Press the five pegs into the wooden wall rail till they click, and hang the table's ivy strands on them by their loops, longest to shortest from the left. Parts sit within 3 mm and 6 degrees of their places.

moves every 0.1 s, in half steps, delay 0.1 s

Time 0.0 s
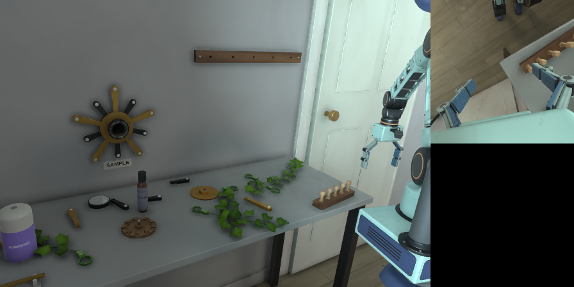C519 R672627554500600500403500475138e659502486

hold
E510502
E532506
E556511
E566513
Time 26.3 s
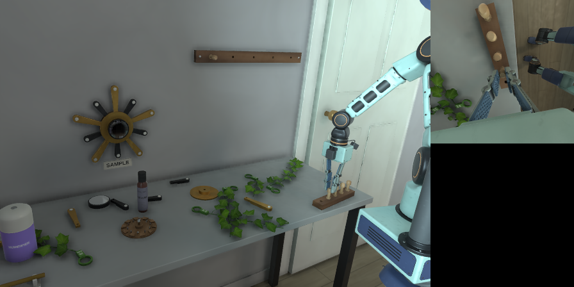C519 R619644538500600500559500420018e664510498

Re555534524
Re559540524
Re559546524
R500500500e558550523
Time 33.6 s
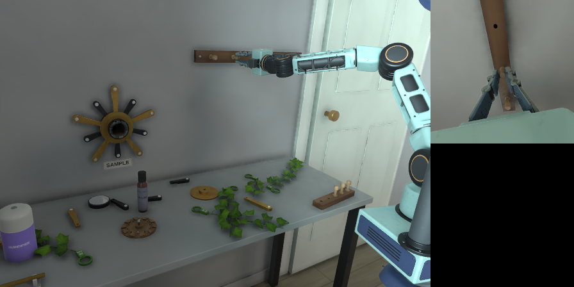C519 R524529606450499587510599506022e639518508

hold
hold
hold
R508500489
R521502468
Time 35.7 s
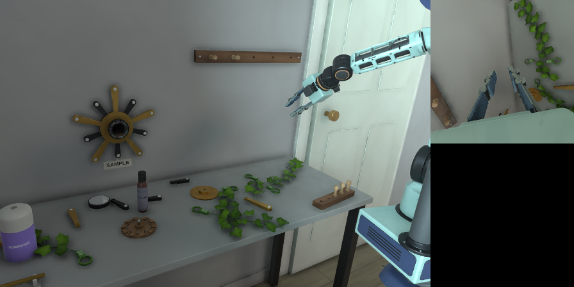C519 R580574569464568564544573447034e671498472

R576570462469500482500
R575570464469500482500
R574570465469500482500
R572570464469500482500
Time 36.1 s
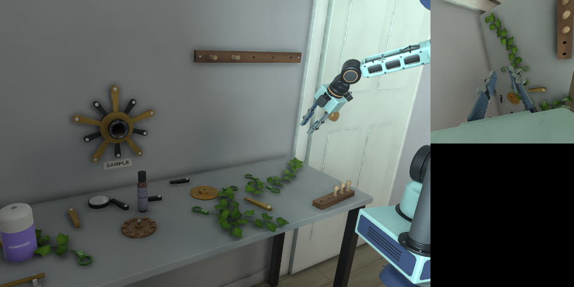C519 R597589561474585546552552432034e683505479

R571572466470500483500
R570574467470500483500
R566576469470502483500e516530539
R561578468470500483500
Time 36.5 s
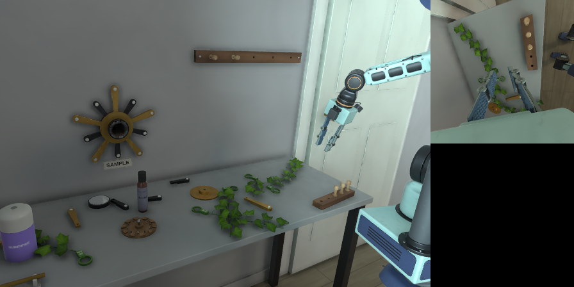C519 R612605553485596525557529423034e689511484

R557582470472500484500
R551586476475500486500
R538582483481500488500
R520568490490500493500
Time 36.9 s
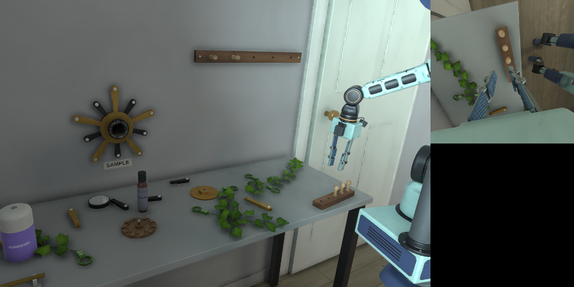C519 R625624546497600504559506420034e691518494

R508548496e499522524
R501522498
hold
R500498500
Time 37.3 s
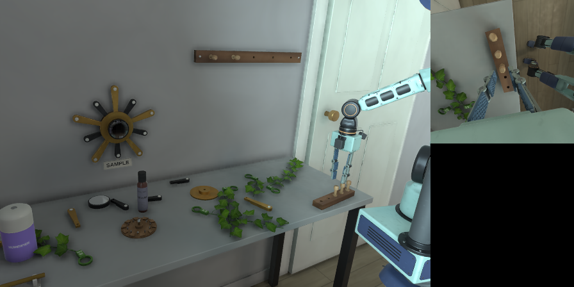C519 R628635545500600500560500420034e691523500

hold
hold
hold
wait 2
R500518500
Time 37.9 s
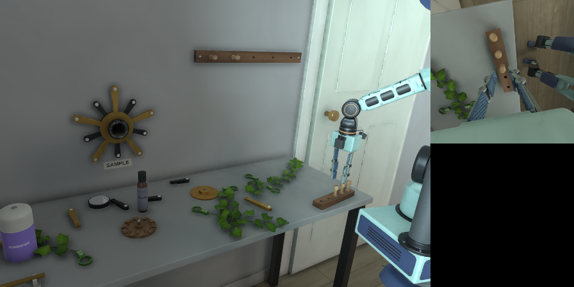C519 R628635545500600500560500420034e691523500

R500536500
R499542502
R500534500
R500520500
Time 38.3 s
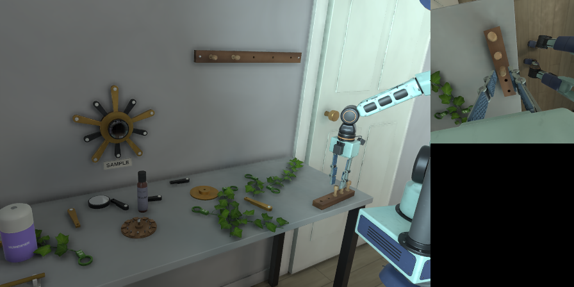C519 R628642545500600500560500420034e690525503

hold
hold
R500500500500500500466
hold
hold
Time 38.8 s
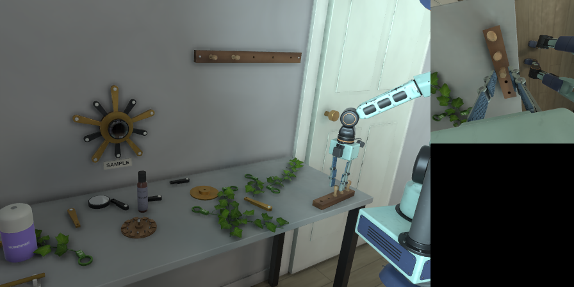C519 R628643545500600500560500420034e690526504

hold
hold
hold
hold
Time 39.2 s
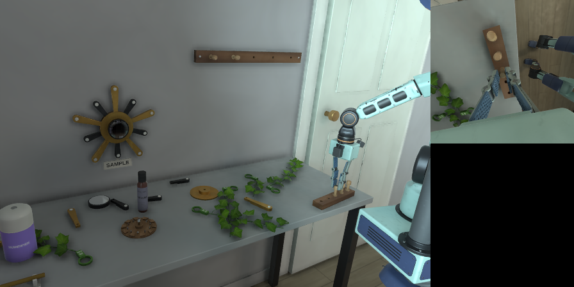C519 R628644545500600500560500420018e690526504

hold
R500480500
R498458499
R496434502503500502500e507474468
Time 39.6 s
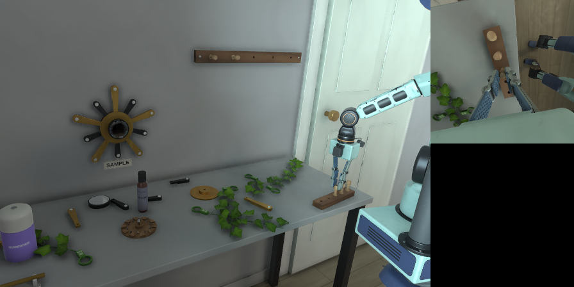C519 R628643545500600500560500420018e690525503

R488416509508500503500e510468457
R478406516516500509500
R466402525524500515500
R459406532530500517500
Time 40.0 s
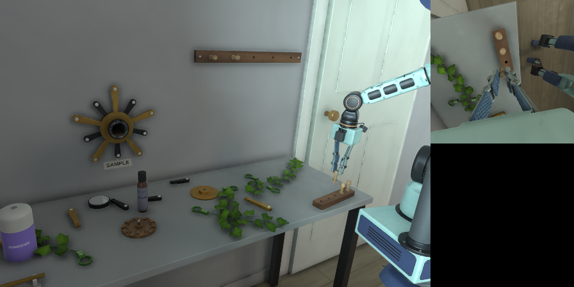C519 R625624547496600507559508420018e691518493

R454410538531500518500
R449412542533500520500e505478454
R445416544533500520500
R442418547533500520500
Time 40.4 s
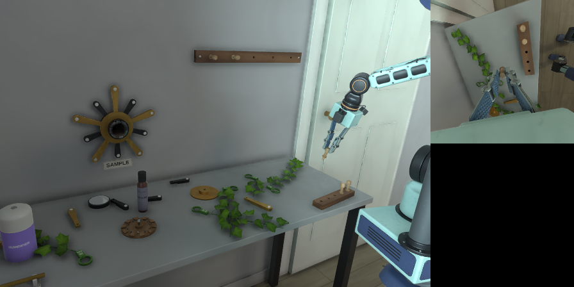C519 R615604555483594530556534425018e692511481

R440420547533498520500
R438422549534498521500
R438424549534500521500
R438424549533500520500
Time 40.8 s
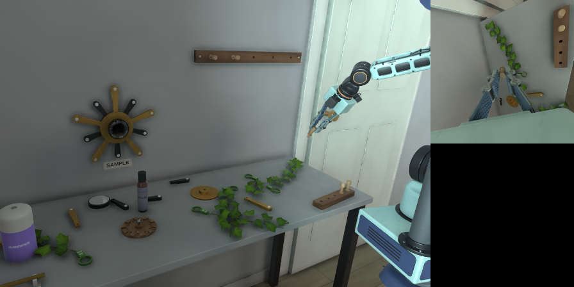C519 R604588564472583549551556435018e688506475

R436424549534500518500
R437426550534500518500
R440428547531500518500e384454445
R459452532522500514500e393466450
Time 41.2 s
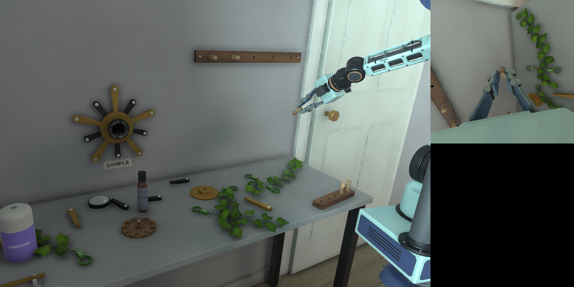C519 R589570576461560569540579454018e674498468

R480474517512500507500e412480457
R491488508506500505500e428488463
R490494507e446494479
R490492507503500502500e453494482
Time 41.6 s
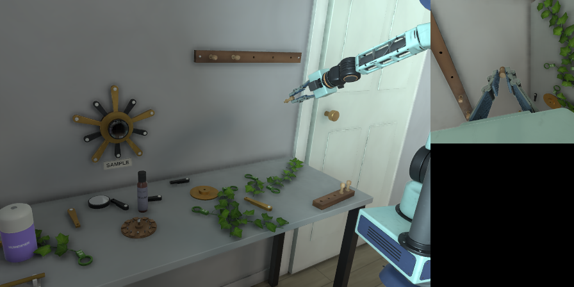C519 R582562581456549575534586463018e655493460

R488478509508500503500e466496485
R493474510509500504500e480498490
R494478511508502503500e490500497
R492484511508502503500e493500502
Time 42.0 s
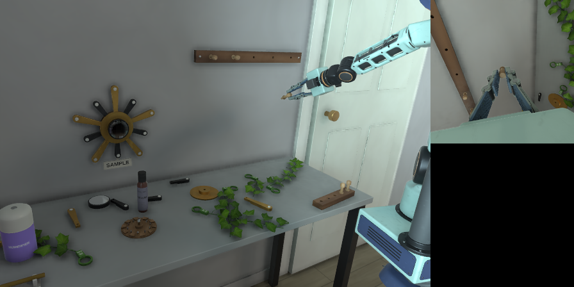C519 R580560583455546577533588466018e648492457

R491488508505500504500e495500504
R490488507505500504500
R484478515510500507500
R467460528517500510500
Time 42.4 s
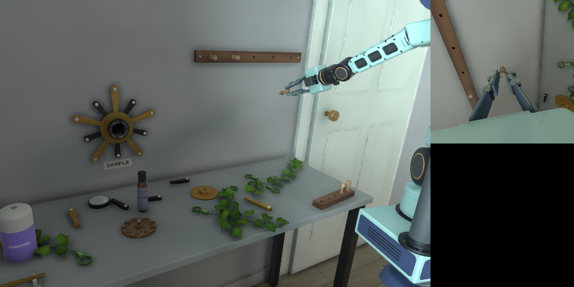C519 R578556585454540579530591471018e646492457

R457446538523500512500
R451438546528500516500
R443430552531500518500
R440430557530500517500
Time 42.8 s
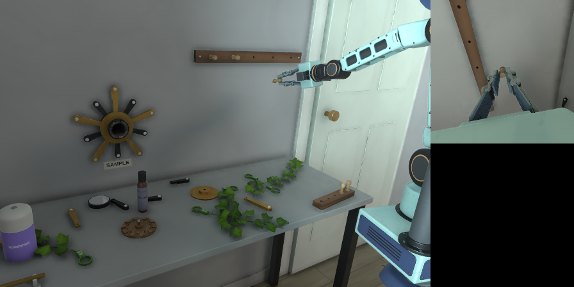C519 R570547591452526584523596483018e644494464

R440434560528500516500
R452448554519500512500
R465468544508500506500
R481480526
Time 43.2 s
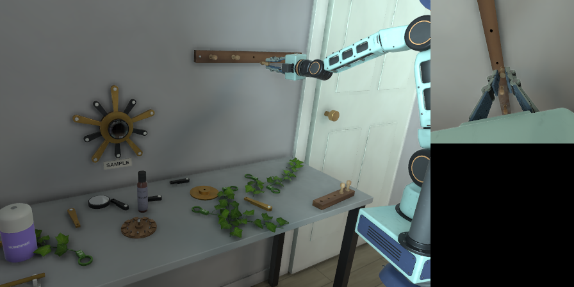C519 R557532606450502587511599504018e639498478

R493494510
hold
hold
hold
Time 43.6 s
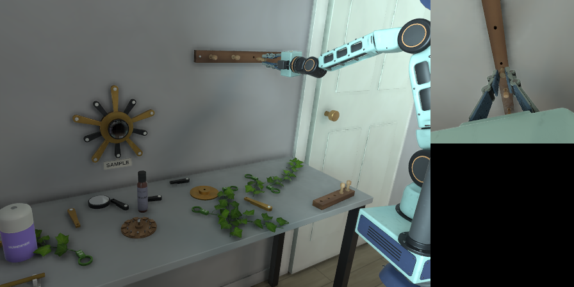C519 R554530609450500587510599505018e638500481

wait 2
R496498515
R493496530
R489498534
R488498529
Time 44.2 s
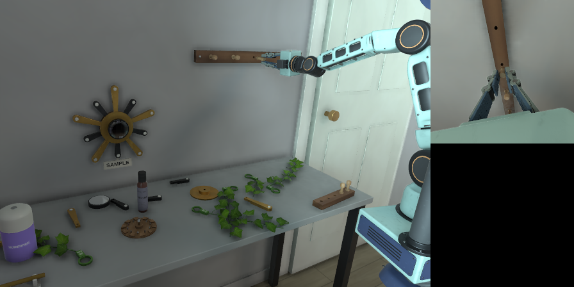C519 R553529611450500587510599505018e637501484

R489496522
R490498517
R491500516
R491500516
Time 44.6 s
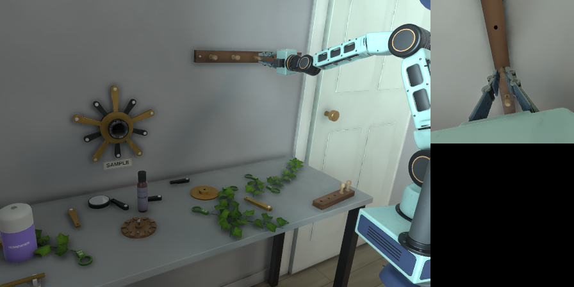C519 R551529618450500587510599505018e635503488

R492500514
hold
hold
R494504511
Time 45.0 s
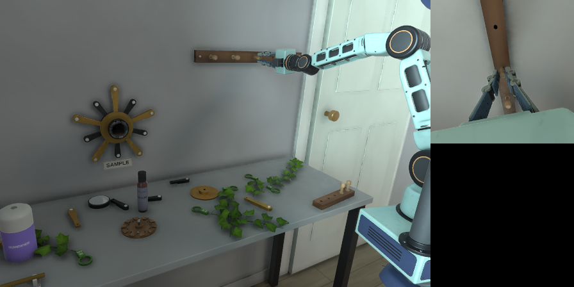C519 R550529619450501587510599505018e634504489

R492506517
R489508522
R488508523
R489508522
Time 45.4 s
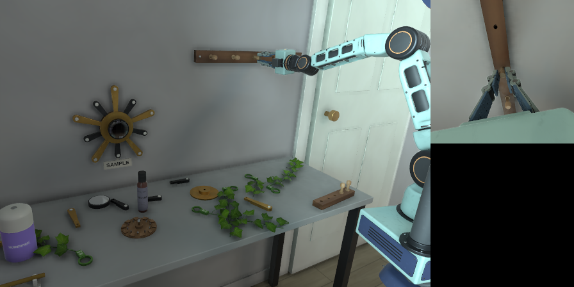C519 R550529620450500587510599506018e634505491

R490508520
hold
R491508518
R494504511
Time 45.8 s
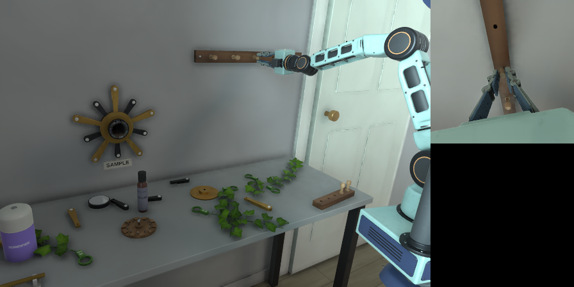C519 R549529620450500587509599506018e633506491

R498500503
R500500500
R502500497
hold
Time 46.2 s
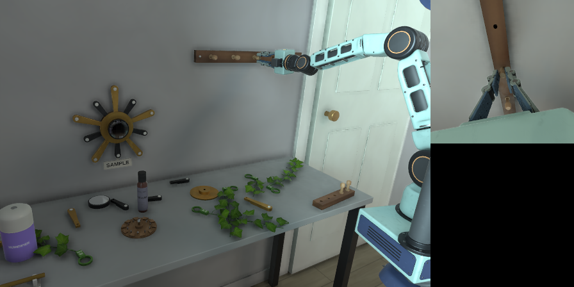C519 R549529620450500587510599505018e634505490

hold
R502500497500500500516
hold
hold
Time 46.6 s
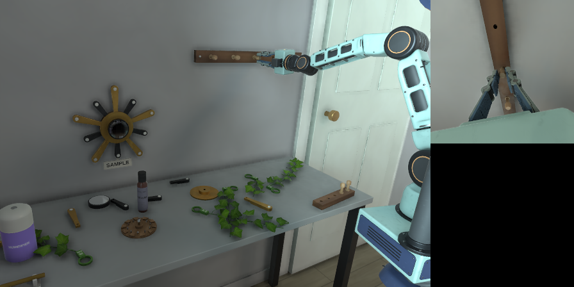C519 R550529620450500587510599505024e634505490

hold
R502502497
R514502478
R528506456
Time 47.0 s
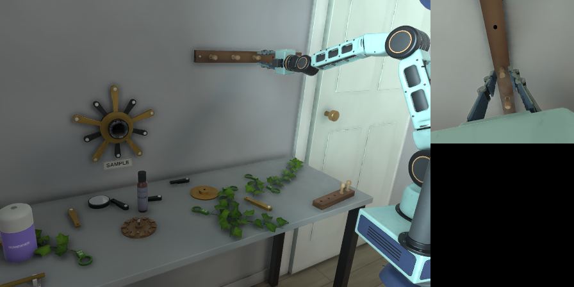C519 R550529619450500587510599505034e634504489

R547520440494500495500
R560542437486500492500
R567556438478500486500
R566564442470500483500
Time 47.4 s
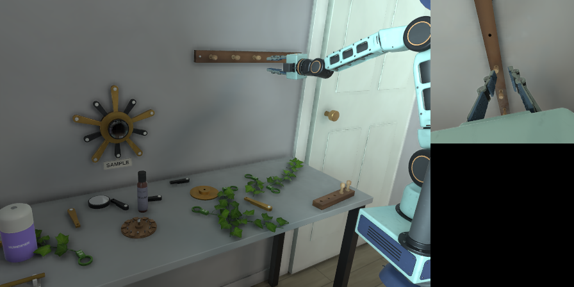C519 R561536606450508586514599499034e640498478

R567570448467500480500
R564570451467500480500
R552556464474500485500
R538542476481500488500
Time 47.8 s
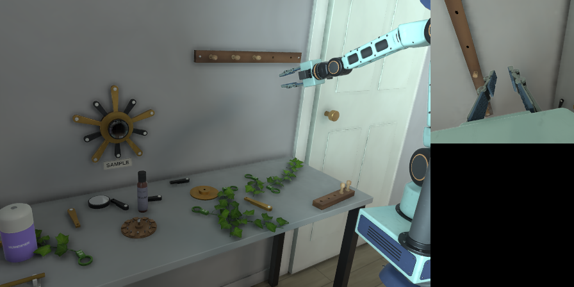C519 R575549594453533582526594477034e646494465

R529536482484500491500
R529534482486502492500
R532536481484502491500
R536544475481500488500
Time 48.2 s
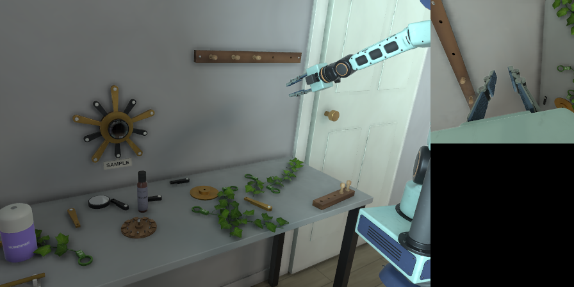C519 R582557590456545578532589467034e651493463

R544550471478500489500
R551556466475498486500e543506502
R558566459472498484500e543506502
R564572455469500482500e542508507
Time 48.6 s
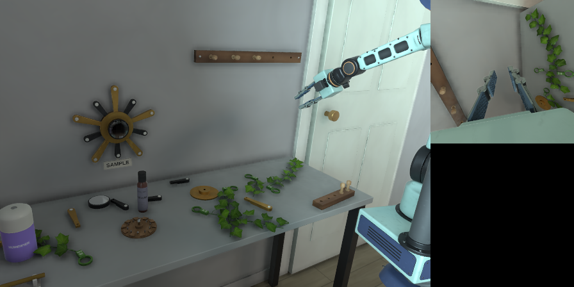C519 R592568583461562568541578453034e660494463

R569574454467500480500e537508510
R568574453466500482500e532510514
R566574455468500483500e527510518
R566576455469500482500e520510523
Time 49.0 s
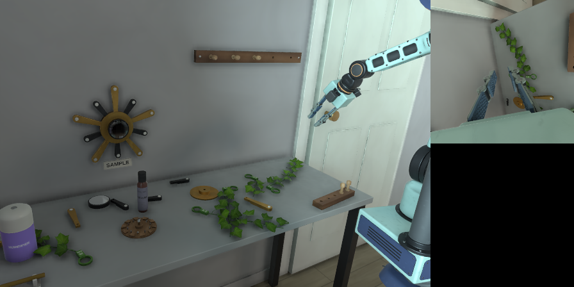C519 R605582574469579554549561438034e668496465

R565576456467500480500e518512529
R565576456467502480500e516514535
R562578457467502480500
R560580460469500482500
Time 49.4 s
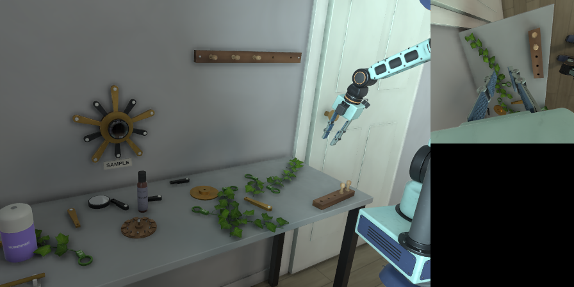C519 R621602563483594530556534425034e673499471

R556584462469500482500
R552586467470500483500
R546590469473500482500
R535586476480500487500
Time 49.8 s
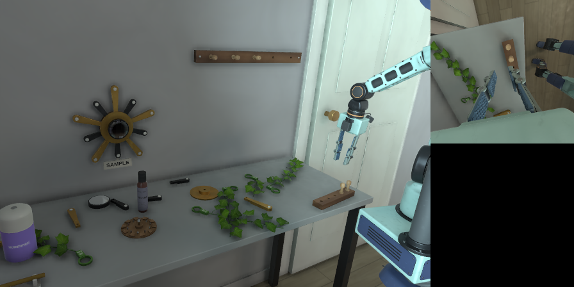C519 R633621554495600507559508420034e677504483

R517570488490500493500
R506548495
R500520497500500500500
hold
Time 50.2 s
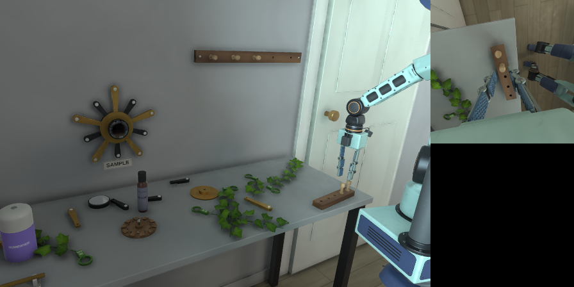C519 R637635552500600500560500420034e677511494

hold
hold
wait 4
R502518501
R503536502
